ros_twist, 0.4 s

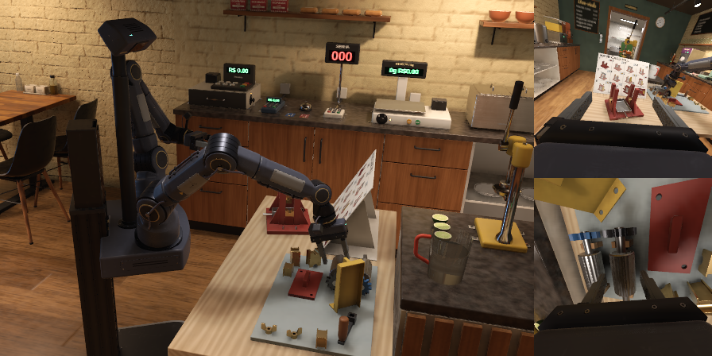R 578 -456 85, 27 -15 -95, -83 47 -31, 60. L 327 203 266, 82 -57 -7, -56 -82 11, 110. Base. Camera -22 -1740 886, 26 90 -36, 96 -27 3

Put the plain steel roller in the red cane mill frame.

right_twist: {linear: {x: 0.018, y: -0.012, z: -0.065}, angular: {x: -0.01, y: 0.00, z: 0.00}}
right_gripper: {position: 0.060}
left_twist: {linear: {x: 0.000, y: 0.000, z: 0.000}, angular: {x: 0.00, y: 0.00, z: 0.00}}
left_gripper: {position: 0.110}
cmd_vel: {linear: {x: 0.000, y: 0.000}, angular: {z: 0.000}}
